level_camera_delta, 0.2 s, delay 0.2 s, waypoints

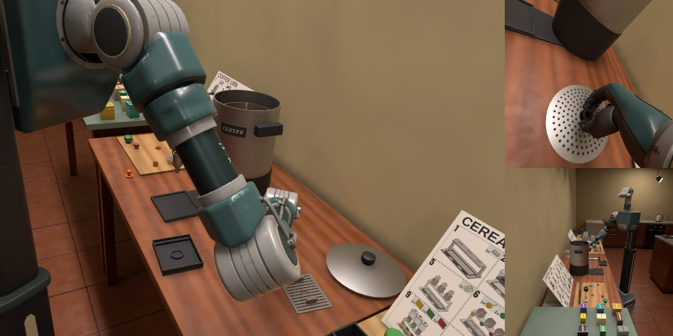R 114 638 821, 0 100 0, 15 0 99, 21, tips 15 29 125, 24 65 125, 7 65 126, -10 40 66, -21 39 60. Base. Camera 656, 5 45 89, 99 -12 0

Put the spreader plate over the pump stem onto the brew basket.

R500490501500500500482t502522492i498489497m499491495r500500496l500500497 B500499500
